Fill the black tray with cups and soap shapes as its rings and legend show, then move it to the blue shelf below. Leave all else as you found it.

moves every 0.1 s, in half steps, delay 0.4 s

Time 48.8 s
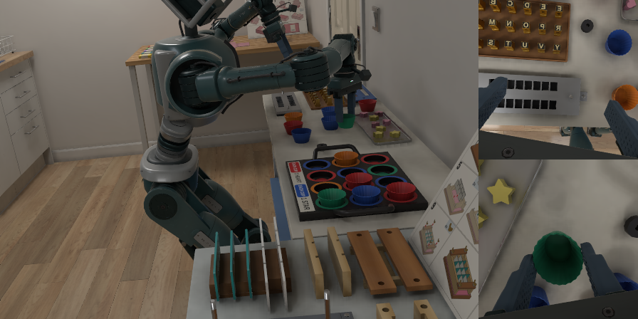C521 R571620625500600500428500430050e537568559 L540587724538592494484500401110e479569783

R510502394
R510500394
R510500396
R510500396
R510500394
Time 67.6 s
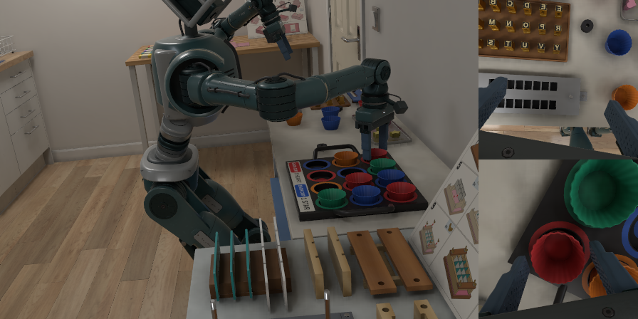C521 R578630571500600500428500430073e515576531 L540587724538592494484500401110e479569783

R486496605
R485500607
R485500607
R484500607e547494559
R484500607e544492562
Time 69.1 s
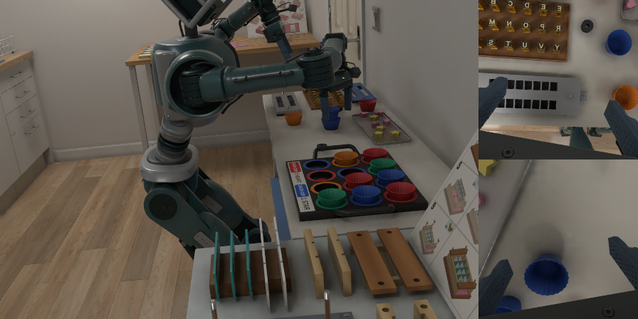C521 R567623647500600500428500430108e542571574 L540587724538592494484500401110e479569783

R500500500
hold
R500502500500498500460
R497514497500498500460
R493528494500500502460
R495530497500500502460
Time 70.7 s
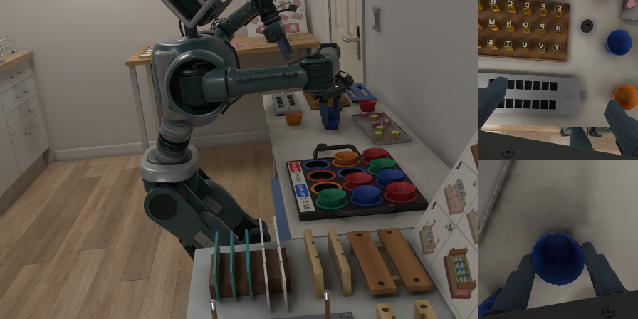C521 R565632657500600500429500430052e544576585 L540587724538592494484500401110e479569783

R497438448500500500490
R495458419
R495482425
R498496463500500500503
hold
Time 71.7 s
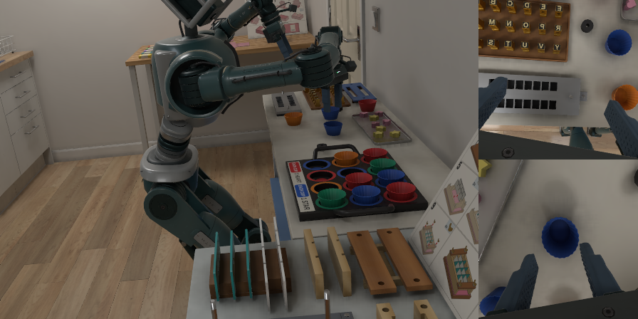C521 R564617642500600501429501430048e541569571 L540587724538592494484500401110e479569783

hold
hold
hold
hold
hold
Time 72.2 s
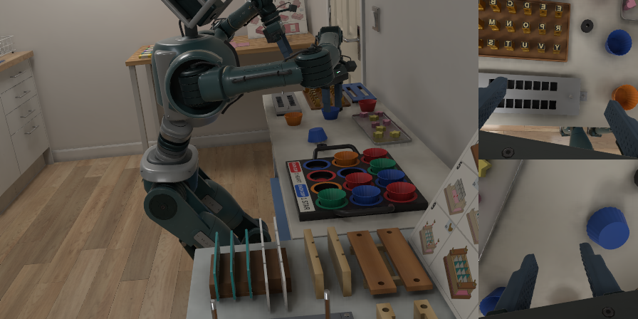C521 R564617642500600500429500430048e541569571 L540587724538592494484500401110e479569783

hold
hold
R500498500500500500538
R500494500500498500500
R497496495495486495500
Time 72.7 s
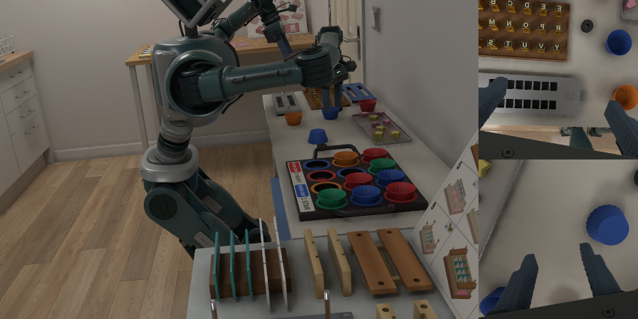C521 R564617642500600500429500430048e541569571 L540587724538592494484500401110e479569783

R494498491490474490500
R492500488490468488500
R494502489490468488500
R496502489491468486500
R494500489493468486500
R494500489493468486500
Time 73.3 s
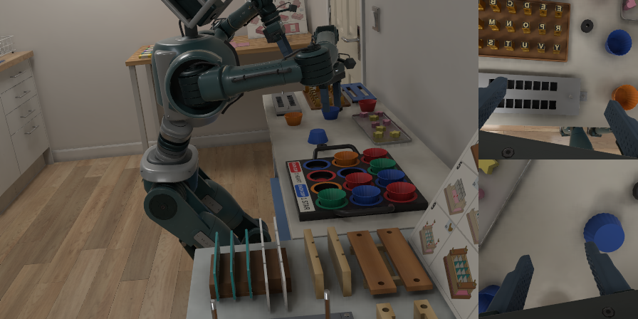C521 R563617641505600496439500421063e541568571 L540587724538592494484500401110e479569783

R494500489493468484500
R496500491495468485500
R495500493497468485500
R495500493497468485500
R493498492497468485500
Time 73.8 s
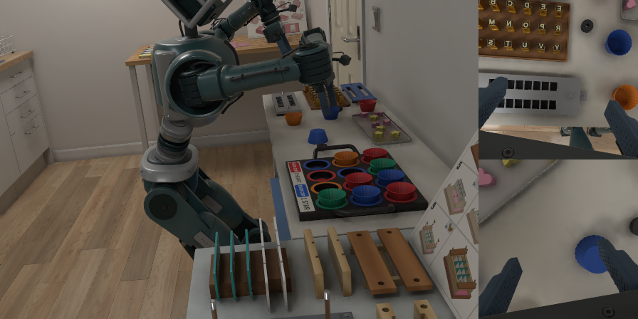C521 R562617638520598493465500406086e540566568 L540587724538592494484500401110e479569783

R493498492499468484500
R495500493499468484500
R495500495501468484500
R493500494501468484500
R493498494503468484500
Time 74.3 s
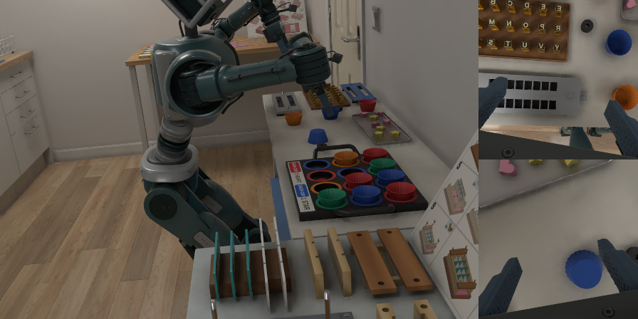C521 R560617636536593498496500400086e538565563 L540587724538592494484500401110e479569783

R493498496503468484500
R493500496505468485500
R493500496505468487500
R491498496507468487500
R491498496507468485500
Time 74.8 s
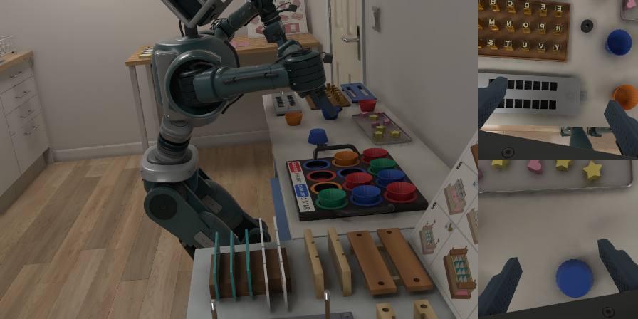C521 R558616634548587513526500403086e533566553 L540587724538592494484500401110e479569783

R491498496509468486500
R490498498509468488500e457512454
R490498498511470488500e453510453
R488498498511468488500
R488498498512468490500
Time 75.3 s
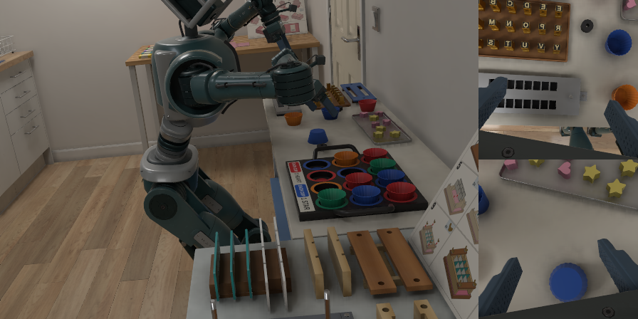C521 R556616633553578533554500416086e525571541 L540587724538592494484500401110e479569783

R486498497512468490500
R486498497512468490500
R488502498512470492500
R494516499509482494500
R498532500
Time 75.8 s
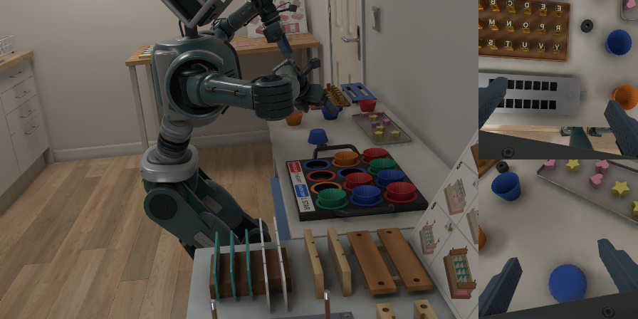C521 R553615632547568556576500435086e513574529 L540587724538592494484500401110e479569783

R500526500500498500500
hold
hold
hold
R500516500
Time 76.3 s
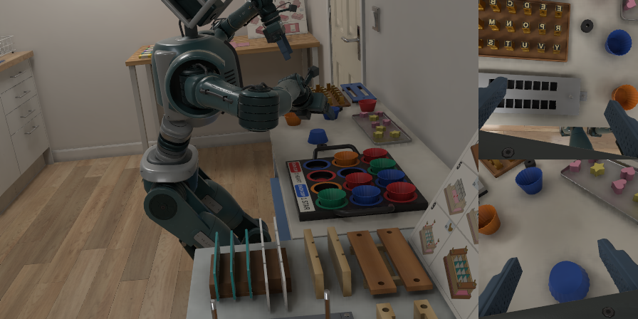C521 R551620632540561568586500450086e504578524 L540587724538592494484500401110e479569783

R500532500
R500544498
R500548498
R500542500
R500530500
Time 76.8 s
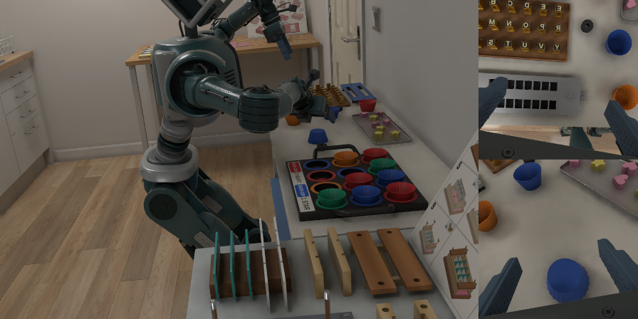C521 R551622632539561568587500450086e504579524 L540587724538592494484500401110e479569783

R498514500
R498504500
hold
hold
R500500500500502500497
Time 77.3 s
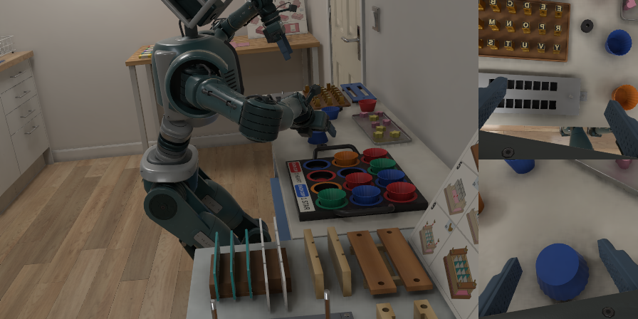C521 R551633632539562568587500450086e505585525 L540587724538592494484500401110e479569783

hold
R500500500500500500497
hold
R500500500500500500497
hold
R500500500500500500497
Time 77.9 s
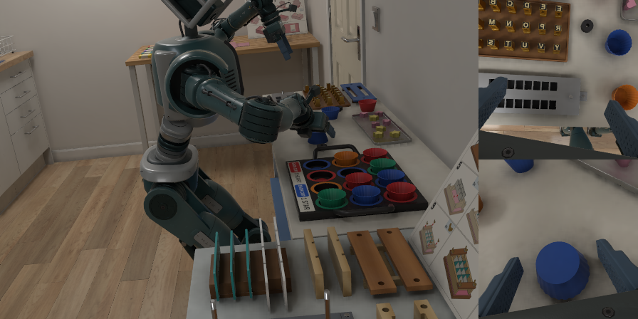C521 R551633632540562568586500449080e504585525 L540587724538592494484500401110e479569783

hold
R500500500500500500497
hold
R500500500500500500497
hold
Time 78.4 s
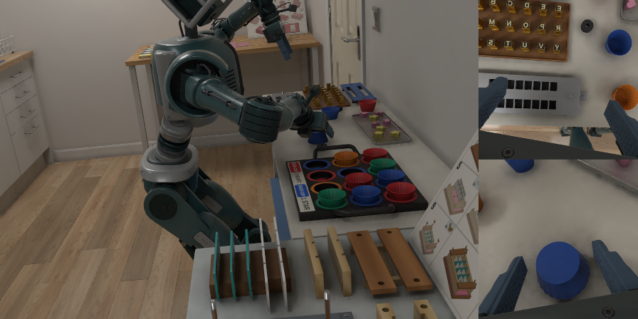C521 R551633632540562568586500450074e504585525 L540587724538592494484500401110e479569783

R500500500500500500497
hold
R500500500500500500497
hold
R500500500500500500497
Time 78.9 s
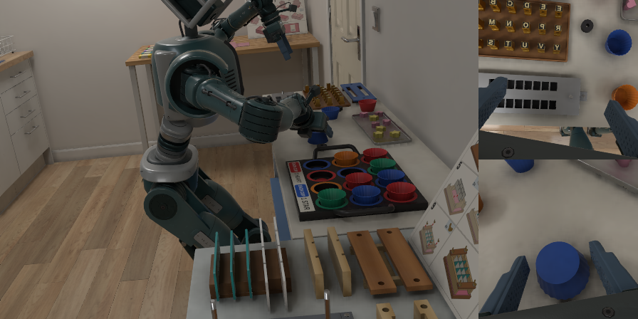C521 R551633632540562568586500450065e504585525 L540587724538592494484500401110e479569783

hold
R500500500500500500497
hold
R500500500500500500497
hold
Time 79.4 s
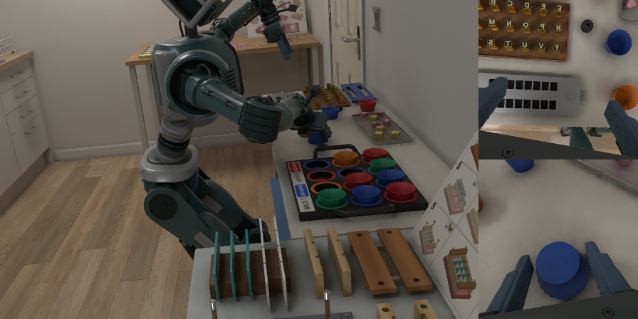C521 R551633632540562568586500450059e504585525 L540587724538592494484500401110e479569783

R500500500500500500497
hold
R500500500500500500497
R500500500500500500497
R502492500500500500497
R502476500500500500497
R502458500500500500497e502472500
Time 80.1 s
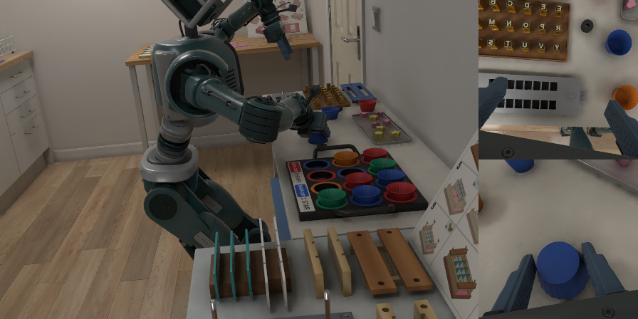C521 R551633632540562568586500450051e504585525 L540587724538592494484500401110e479569783

R500444500498500500497
R500438500498500500497
R500440500500500500497
R502458500497506503497
R504484501488518508497
R508500502481528512497
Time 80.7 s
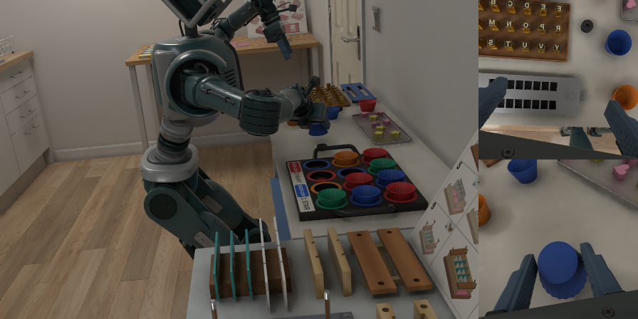C521 R551624632540562568586500449049e505580524 L540587724538592494484500401110e479569783

R508504502481530514497
R508504502483530515497
R506504501482530517497
R505504503484530517497
R503504503486530517497e545468550
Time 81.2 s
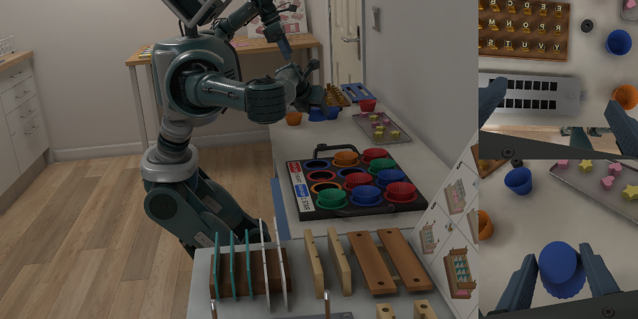C521 R552616632544569558580500440047e510575528 L540587724538592494484500401110e479569783

R503504503486530519497
R502504502486528519497
R502504502488528520497
R502502502489530522500
R501502504491530523497
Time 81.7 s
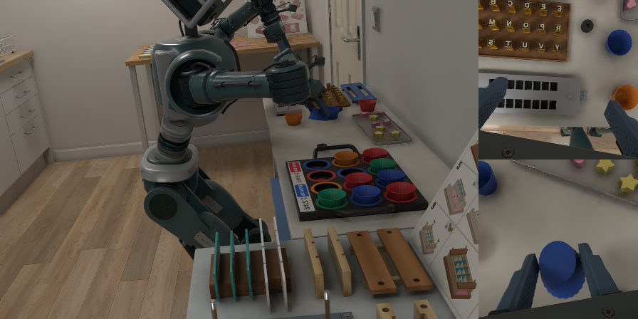C521 R554617633545583533559500420045e523568540 L540587724538592494484500401110e479569783

R501502504493528521500
R501502504493528521497
R501500506495530523500
R500500508495530523497
R498502508497528524500
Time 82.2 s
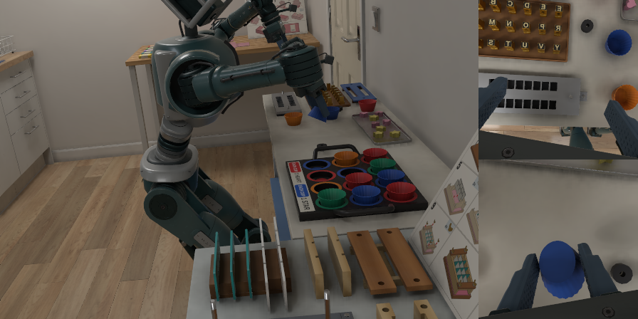C521 R554617633533593512535500406044e532563552 L540587724538592494484500401110e479569783

R498502508499528522497
R498500508499530522500
R498500508501530525500
R500500510503528523497
R500500510503528523500
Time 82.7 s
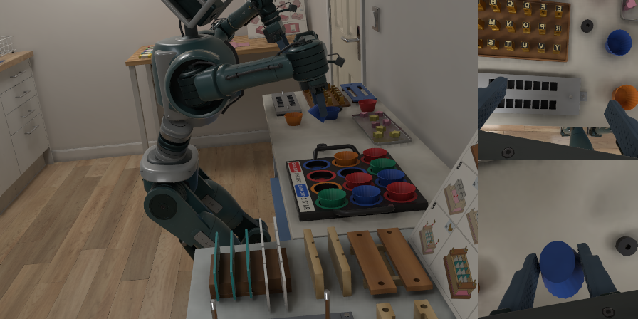C521 R554618635514599501508500400044e536562560 L540587724538592494484500401110e479569783

R500498510505528524500
R499498512508530522500
R499498512508530522497
R501500513508530522500
R501498513510528521500
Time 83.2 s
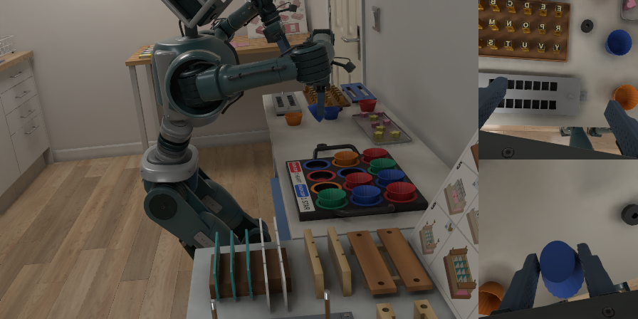C521 R554618637492600501480500402043e538565565 L540587724538592494484500401110e479569783

R501498515512528521500
R501498515512530519500e498512491
R503498515512530519497e496512489
R503496515514530519500e494514482
R503496515517530518500e492524478
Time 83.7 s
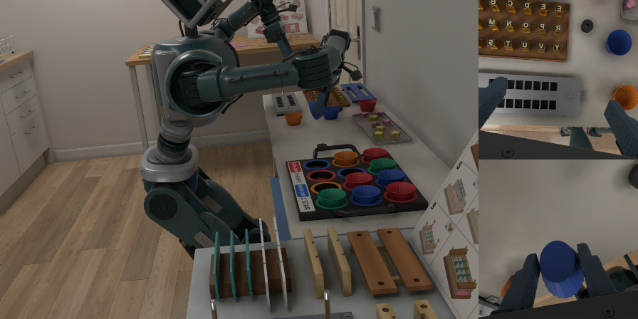C521 R554618641473595514454500411043e539569565 L540587724538592494484500401110e479569783

R505496515517528516500e492524480
R505498515517528516500e490524478
R505496515519530516500e489524475
R505494515519530514500
R507498514520530512500
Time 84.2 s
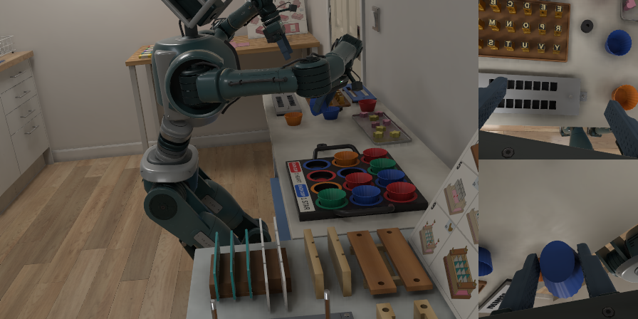C521 R555617645464586535431500428043e538573561 L540587724538592494484500401110e479569783

R509494516520528510500
R507496514520528510500
R506496511517524508500
R503498505509512504500
hold
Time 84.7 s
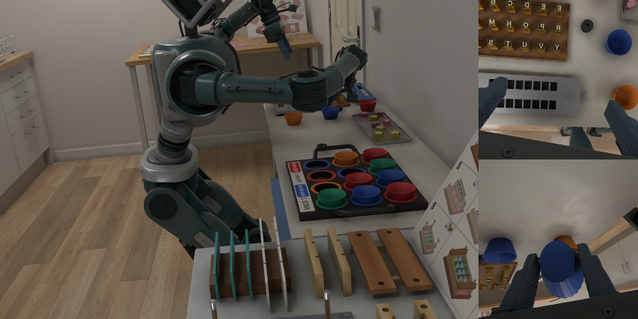C521 R556616649465573559414500449042e535580554 L540587724538592494484500401110e479569783

hold
R505498507510512502500
R510496512519524506500
R510494512523530507500
R512494513523530505500
